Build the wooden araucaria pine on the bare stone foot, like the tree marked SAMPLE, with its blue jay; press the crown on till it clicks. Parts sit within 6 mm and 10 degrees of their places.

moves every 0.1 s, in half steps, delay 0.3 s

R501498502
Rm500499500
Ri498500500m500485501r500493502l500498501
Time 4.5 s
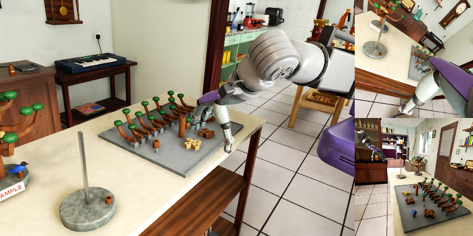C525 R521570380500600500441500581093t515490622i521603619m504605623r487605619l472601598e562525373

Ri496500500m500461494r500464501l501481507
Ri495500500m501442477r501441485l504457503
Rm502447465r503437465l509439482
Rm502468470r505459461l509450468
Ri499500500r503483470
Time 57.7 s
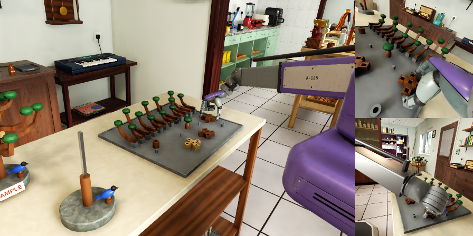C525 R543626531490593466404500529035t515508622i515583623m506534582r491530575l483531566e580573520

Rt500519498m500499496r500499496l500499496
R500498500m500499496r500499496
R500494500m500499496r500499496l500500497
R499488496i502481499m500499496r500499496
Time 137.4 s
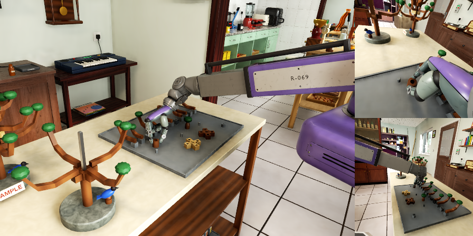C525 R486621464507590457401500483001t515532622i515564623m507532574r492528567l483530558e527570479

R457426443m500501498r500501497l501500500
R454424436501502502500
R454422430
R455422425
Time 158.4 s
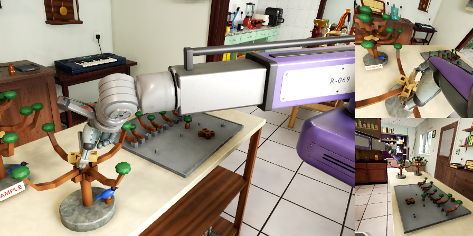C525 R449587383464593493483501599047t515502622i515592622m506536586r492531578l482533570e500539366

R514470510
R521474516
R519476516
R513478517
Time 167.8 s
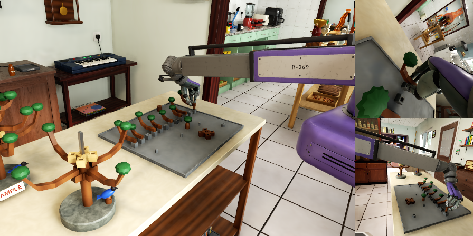C525 R524615549528594481557500582007t515536622i523558622m506558623r492528564l483531556e514561516

R477452393500464500500
R473454384500462500500
R472458374500458500500
R470458370500456500500
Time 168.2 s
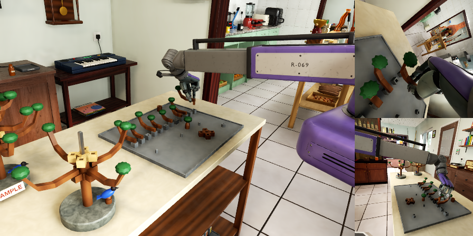C525 R519604530531594488536500593007t515536622i523558622m506558623r492528564l483531556e516552496

R466460365500454500500
R465460361500452500500
R464462360498452501500
R463462358498452501500
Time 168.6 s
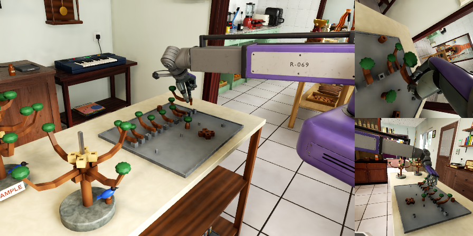C525 R513596505534594499507499600007t515536621i523558622m506558623r492528564l483531556e519545468

R464464360498452501500
R463464358500452500500
R463466358498450501500t501516493
R462468358498450501500
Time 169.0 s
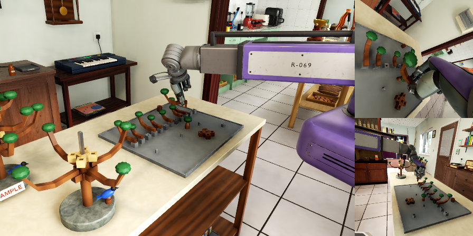C525 R507590482533594509479498598007t515536621i523558622m506558623r492528564l483531556e523539441

R461468357498450501500
R461468357498450501500
R459468357498450501500
R458470360498452501500
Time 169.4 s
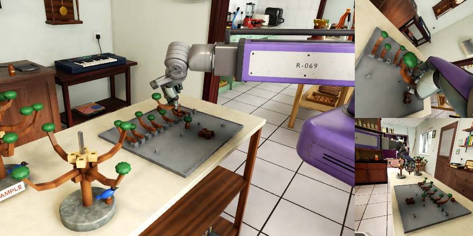C525 R500584455528594519448498585007t515536621i523558622m506558623r492528564l483531556e528534418

R454472361498452501500
R453476364497450499500
R449478365497450499500
R447482370498452501500
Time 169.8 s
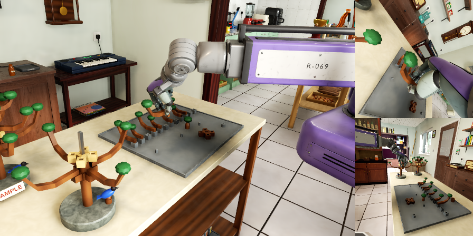C525 R490578425520594529421498561007t515536621i523558622m506558623r492528564l483531556e530530398

R440488375498454501500
R435492379498454501500
R430496388497454499500
R427500393497456499500
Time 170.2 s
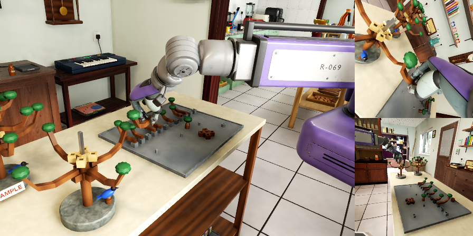C525 R479575400511593534406498533007t515536621i523558622m506558623r492528564l483531556e528527383

R424504407497460499500
R425506419498464501500
R423510437498468501500
R425514455497472499500
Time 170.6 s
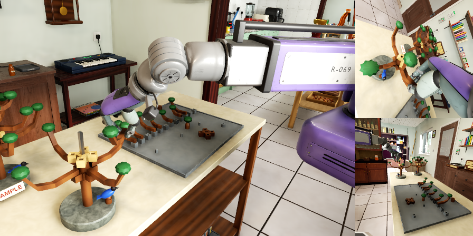C525 R467575382503593536400500509007t515536621i523558622m506558623r492528564l483531556e519527371

R435514480497480499500t501516494
R449512496498486501500
R471508502
hold
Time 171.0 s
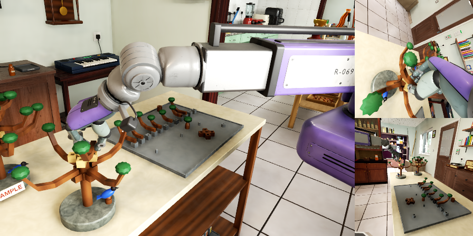C525 R453577372497593535400501490007t515536621i523558622m506558623r492528564l483531556e507528367

R499500503498500501500
hold
hold
R499498503498498501500
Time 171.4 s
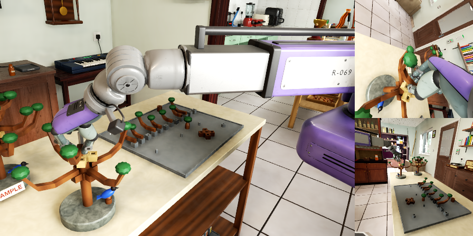C525 R450578372496594535401501487007t515536621i523558622m506558623r492528564l483531556e504529368

R499500503496498501500
R500502504494498500500
R501504504494498500500
R501506502494498500500
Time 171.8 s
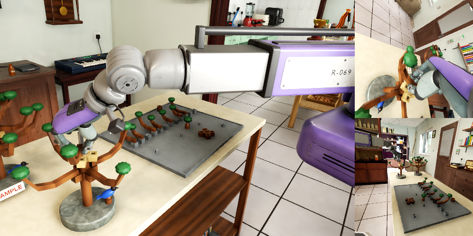C525 R449579372495594534401500486007t515536621i523558622m506558623r492528564l483531556e503529369

R503508501
R503510501
R503510501
R500510500
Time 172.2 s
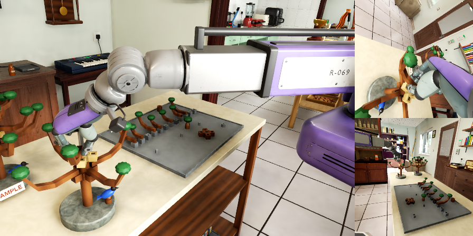C525 R449580372495595530401500485007t515536621i523558622m506558623r492528564l483531556e504530371

R501508502
R501508502
R501508502
R501508502
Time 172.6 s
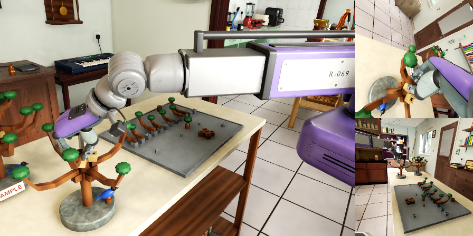C525 R449582372495595530401499485007t515536621i523558622m506558623r492528564l483531556e503532371

R503508501
hold
R503502501
R501498502
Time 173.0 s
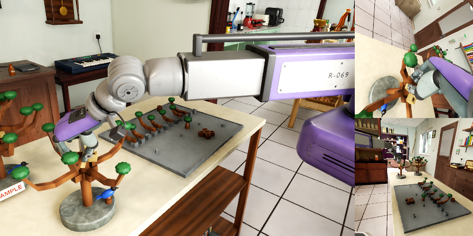C525 R449584373495595530401500485007t515536621i523558622m506558623r492528564l483531556e503534371

R501498502
hold
hold
hold
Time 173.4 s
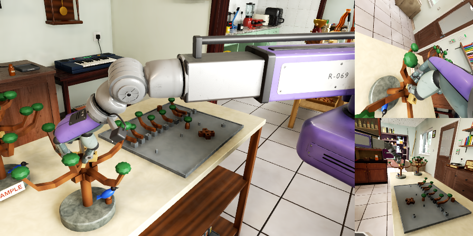C525 R449585373495595530401500485007t515536621i523558622m506558623r492528564l483531556e503534371

hold
R501498504t500515494
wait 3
Rt500508498i500495499m500496498r500500499
Rt501500500i500501500m500499500r500499500l499500500
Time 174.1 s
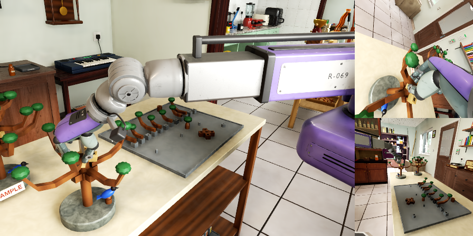C525 R449585373495595530401499485007t514536621i523558622m506558623r492528564l483531556e503534371

Rt500499500m500501500r499500500l499500500
R501500502m500501500r500500499l501500500
Rt499500500i500501500m500501500r500501500l501500500
Rt500499500i500501500m500501500
Rt500497500i500503500m500503500
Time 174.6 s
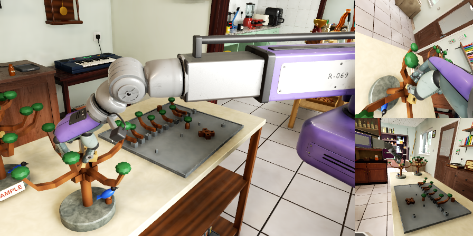C525 R449585373495595530401499485010t515534622i523559622m506559623r492528565l482530556e503534371

Rt500497499
Rm500504500r500500502l500500502
Rt500499500i500503501r500500503l500500509
R503496501i501503501r499502509l500500507
